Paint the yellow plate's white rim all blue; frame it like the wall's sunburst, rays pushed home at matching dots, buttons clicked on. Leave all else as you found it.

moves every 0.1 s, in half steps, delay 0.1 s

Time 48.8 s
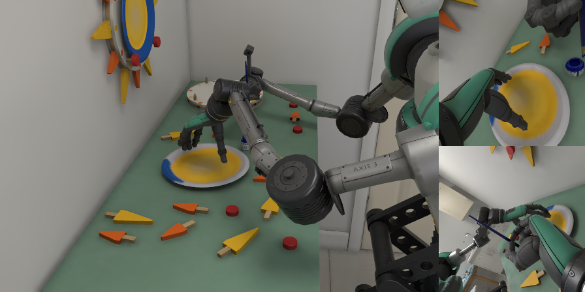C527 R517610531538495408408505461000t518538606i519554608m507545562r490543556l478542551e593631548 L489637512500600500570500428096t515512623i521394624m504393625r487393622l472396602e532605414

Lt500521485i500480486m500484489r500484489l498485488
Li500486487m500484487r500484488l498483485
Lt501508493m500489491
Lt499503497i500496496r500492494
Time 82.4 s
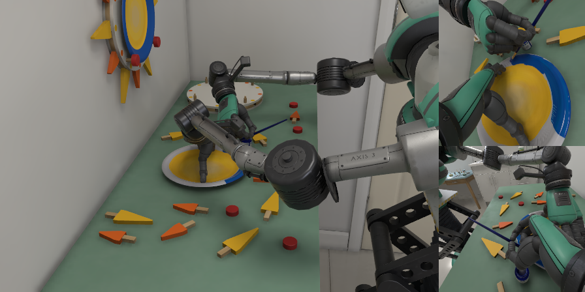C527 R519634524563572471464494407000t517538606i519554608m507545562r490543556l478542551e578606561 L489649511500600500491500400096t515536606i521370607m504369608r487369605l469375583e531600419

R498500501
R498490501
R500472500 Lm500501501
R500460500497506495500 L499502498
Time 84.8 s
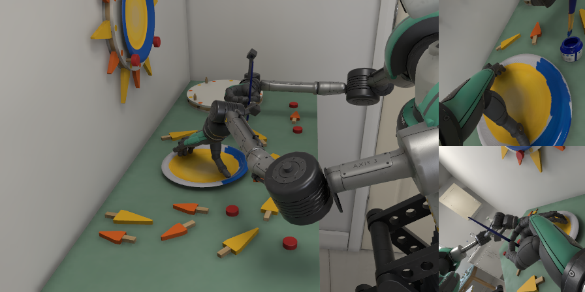C527 R518611531539494408408492461000t517538606i519554608m507545562r490543556l478542551e602616566 L489649512499600501561501421096t515537606i521370607m503370608r487369605l469375583e530602411

Lt499500501
hold
R499500498 L499506498t499499501m502500501
R498500492506494504500 L500496500m502500501
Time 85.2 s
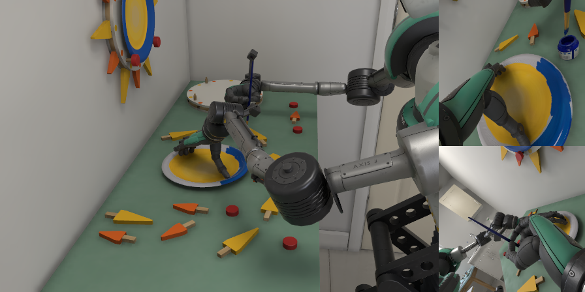C527 R518611532539494408408491461000t517538606i519554608m507545562r490543556l478542551e602616566 L489649512499600501560501420096t516537606i521370607m503370608r487369605l469375583e530602411

R497502486513488509500 L502488499497506499500t498499501
R498502479519482515500 L499484498499518498500m502500500
R501502475523480520500 L499488498500532500500m500500499
R504504476526478521500 L498494496500540500500t501500499m499500499
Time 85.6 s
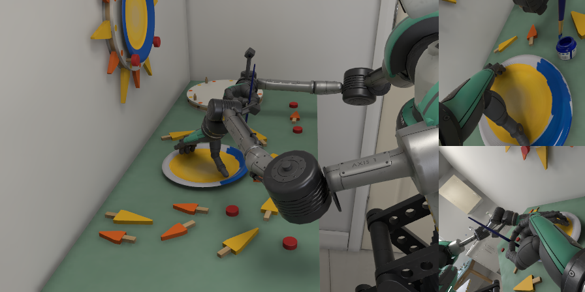C527 R517612529546503411412490454000t517538606i519554608m507545562r490543556l478542551e598616566 L489647512500600500556500417096t514536607i521370607m505370609r487369605l469375583e530601411

R506508479527476523500 L501498497500542500500
R506514481526476521500 L500498500502542499500
R505518482528476520500 L500498500502542499500
R506522486528476520500 L499500498500540500500
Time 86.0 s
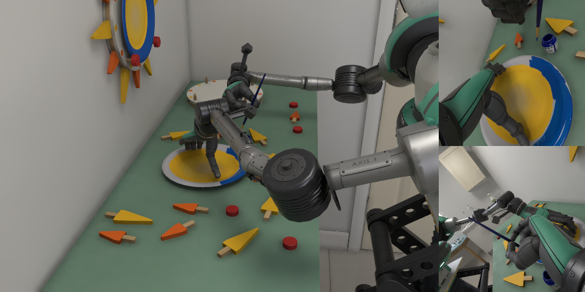C527 R519614525557526422422487439000t517538606i519554608m507545562r490543556l478542551e591613565 L489647512500600500530500405096t515536606i521370607m504370608r487369605l469375583e530601412

R509526487528476520500 L501500497500540500500
R512530488526476521500 L501500497500542500500
R512530492526478521500 L499500498500540500500
R513532496527478523500 L500512500500526500500
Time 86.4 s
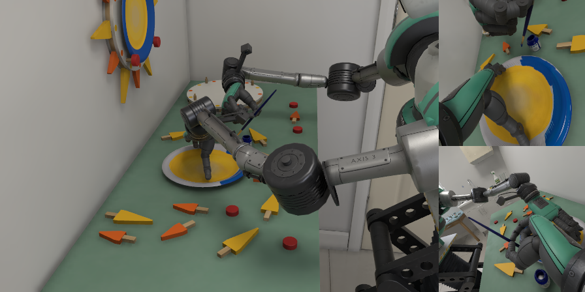C527 R521621523563547439435490425000t517538606i519554608m507545562r490543556l478542551e586611564 L489647511500600500502500400096t515536606i521370607m504370608r487369605l469375583e530600416

R513534498525478523500 L500524500
R513532498521478521500 L502522499
R509528500518482518500
R504526500511488513500 Lt500500501
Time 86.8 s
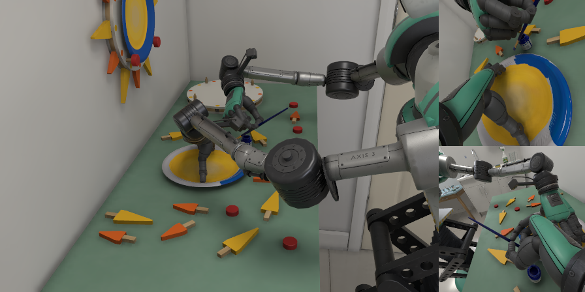C527 R523628523563566458449494414000t517538606i519554608m507545562r490543556l478542551e585610564 L488649511500600500490500400096t515537605i521370607m504370608r487369605l469375583e531600419

R504524498506496508500
R511516481502508504500 Lm500500501
R520506463501522502500 L499508498m500499501
R522500449500530500500e559506525 Lt500499501
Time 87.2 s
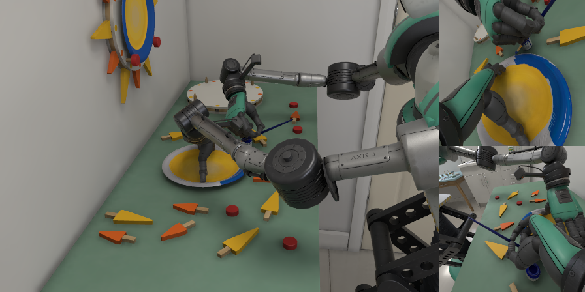C527 R524633522560572464452496412000t517538606i519554608m507545562r490543556l478542551e587611564 L488649511500600500491500400096t515537606i521370607m504370607r487369605l469375583e531600419

R520500446500532500500e558502523 Lm500499501
R514500442499530498500e551500517 Lt500499501
R509500442497530499500
R505500442498530501500
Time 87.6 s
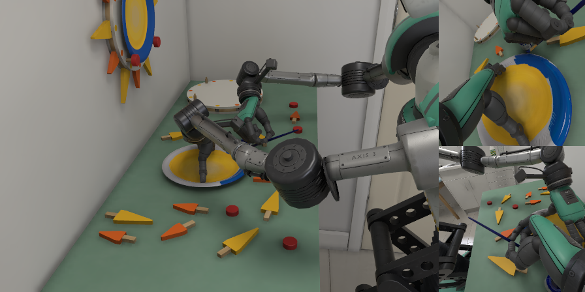C527 R528633511551572453435496424000t517538606i519554608m507545562r490543556l478542551e599612568 L488649511500600500490500400096t515537606i521370607m504370608r487369605l469375583e531600419

R500500442500530500500
R495498440500530500500
R490496443498530501500
R492480466497520499500 Lt500499502
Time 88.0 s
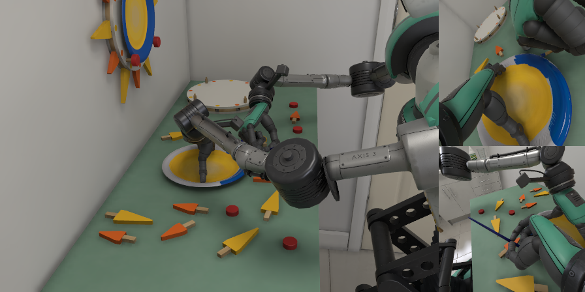C527 R528633498541572444421497439000t517538606i519554608m507545562r490543556l478542551e605612570 L488649511500600500490500400096t515537606i521370607m504370608r487369605l469375583e531600419

R495464494495508498500 L502508499
R491458522486504494500 L500498500
R485464538476504487500 L500488500500496500500m500499500e493490490
R483466551469506482500 L500486500500484500500
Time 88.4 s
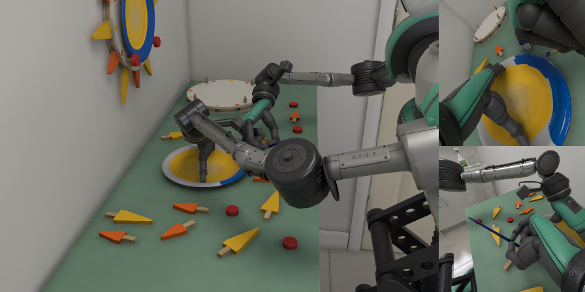C527 R527627495536569437416495447000t517538606i519554608m507545562r490543556l478542551e605612570 L489649511500600500491500400096t515536607i521370607m504370609r487369605l469375583e531600419

R483466555464504482500 L500488500500470500500t500500499
R484470559464506482500 L502494499500460500500m500501500
R483472560464506482500 L501496502500458500500
R482474562464506482500 L501498502500458500500
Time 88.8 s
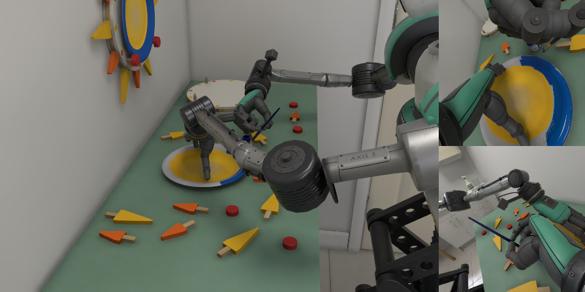C527 R523620505541548422413494451000t517538606i519554608m507545562r490543556l478542551e606613569 L488647511500600500508500400096t515536607i521370607m504369609r487369605l469375583e530599415

R482476562463504483500 L501500502500460500500
R484480563463504484500 L501500502501460502500
R486482562465504484500 L500500500500458500500
R488486562465506484500 L500498500500458500500
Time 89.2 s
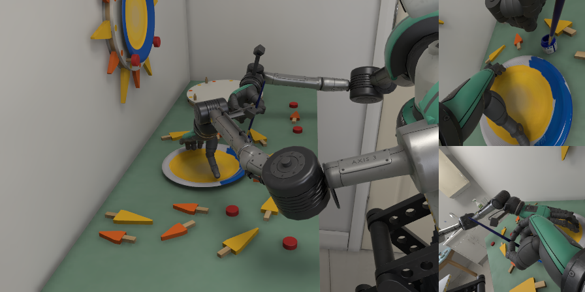C527 R520614518542521412410493456000t517538606i519554608m507545562r490543556l478542551e604616567 L489647512500600500536500407096t515536606i521370607m504370609r487369605l469375583e529600411

R491492558468506485500 L503500501500462500500
R494496547473504486500e494504496 L503514501500476500500
R498498532482502491500 L503526501
R499498516491500495500 L500522500500498500500
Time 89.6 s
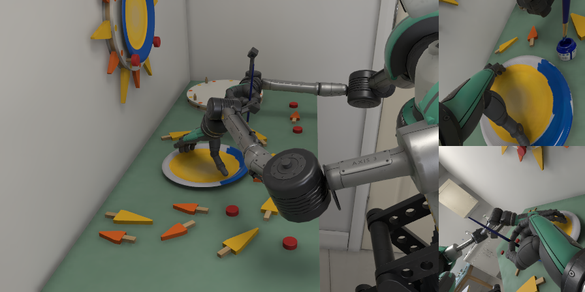C527 R518611529539497408408493461000t517538606i519554608m507545562r490543556l478542551e602618565 L489647512500600500558500418096t515536606i521370607m504370609r487369605l469375583e530601411

hold
Lm500499500
Lt501500500
hold
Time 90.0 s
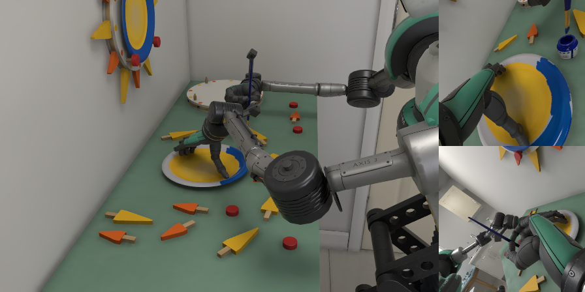C527 R518610531539493408408494461000t517538606i519554608m507545562r490543556l478542551e602618565 L489649512499600500559501419096t514537606i521370607m504370608r487369605l469375583e530602411

hold
R497510499502500499500 L499508498499516498500t501500501
R497522499504500498500 L500508496499532498500
R497534499504500498500 L498508496499542498500m501498500
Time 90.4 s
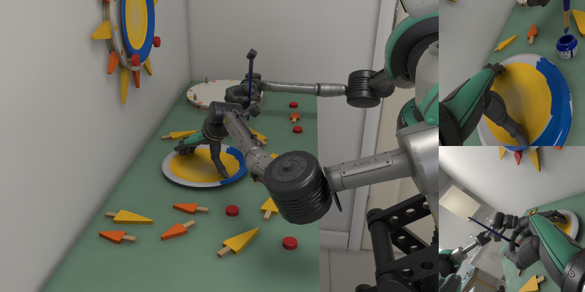C527 R517611531539493408408494461000t517538606i519554608m507545562r490543556l478542551e602618565 L489649512499600500556501417096t516537606i521370607m503370608r487369605l469375583e530602411

R496538502 L500508496499544498500m502498500
R497540504 L498508496500544500500t498499500
R497538504 L498508496500544500500t498499500
R499524503 L498508496499544498500t497499500m502498500
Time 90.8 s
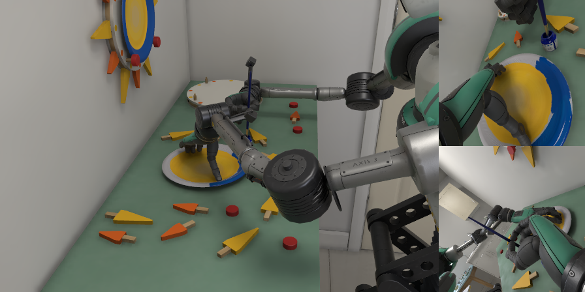C527 R517618532539494408408495461000t517538606i519554608m507545562r490543556l478542551e601619564 L489649511500600500531500405096t517537606i521370607m503370608r487369605l469375583e530601411

L500508496499540498500m502498500
R500500500 L501508497499528498500m503498500
R500496500
R501476497
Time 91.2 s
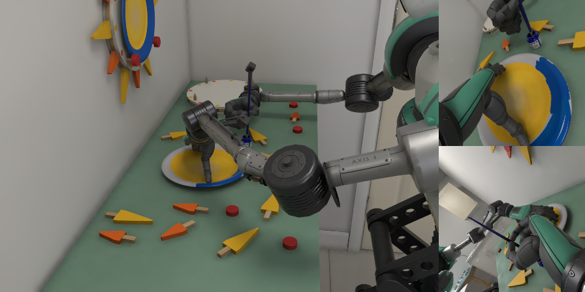C527 R517621532539494408408495461000t517538606i519554608m507545562r490543556l478542551e600620563 L488649511500600500507500400096t515536606i521370607m503369608r487369605l469375583e530601415

R500452496 Lm502499500
R500444491504498503500 Lt499501500
R499452489507494505500 Lm501500500
R498474483514488511500
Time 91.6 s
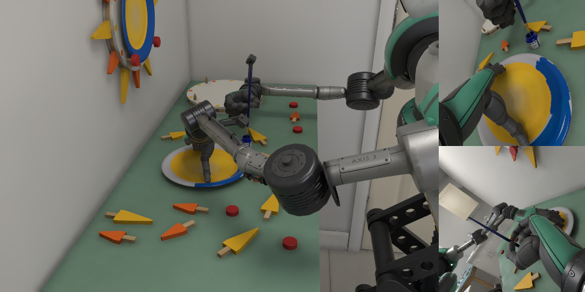C527 R517614531539495408408495461000t517538606i519554608m507545562r490543556l478542551e601618564 L488649511500600500506500400096t515536606i521370607m505368608r487369605l469375583e530600415

R496492478521482516500
R496504473526478521500 L501508497500502500500t499500500
R498508472525476523500 Lm500501501
R501514475527476523500e462482496
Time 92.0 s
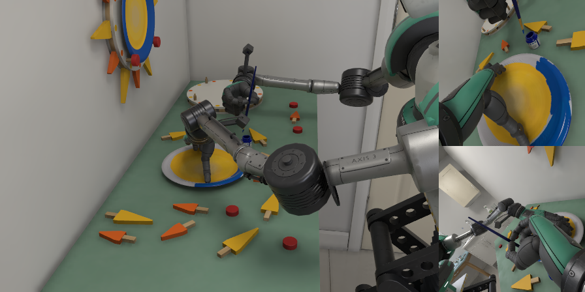C527 R517612527549512414414491450000t517538606i519554608m507545562r490543556l478542551e595616565 L488649511500600500506500400096t514536606i521370607m505369608r487369605l469375583e530600415

R501518475526476521500e465480497
R502522477528476520500e469484495 Lm500501501
R504528476528476520500e472490494 Lt500500499
R506530479528476522500
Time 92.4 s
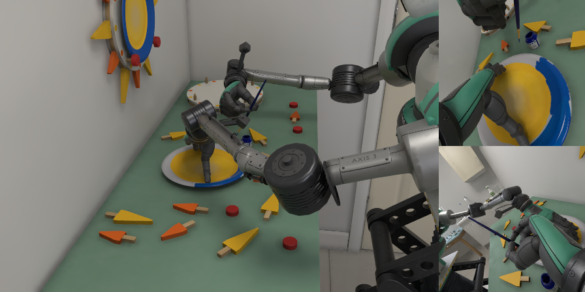C527 R518616522559534427425490435000t517538606i519554608m507545562r490543556l478542551e588613563 L488649511499600500506500400096t514536606i521370607m504369608r487369605l469375583e530600415

R506532481527476523500
R505532484527476523500
R506534486525476523500 Lt501500501
R506534490522478523500 Lm500502502
